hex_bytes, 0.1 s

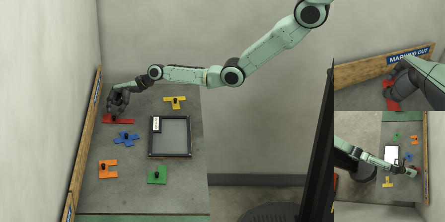R -235 1288 1873, -38 79 -49, -79 0 62, 15, tips 20 32 149, 20 81 150, 8 52 90, -13 48 79. Camera 1344, 0 57 82, 100 0 0

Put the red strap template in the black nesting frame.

7FC8027FF8078027E4DE8800800800800800800800800800800800800
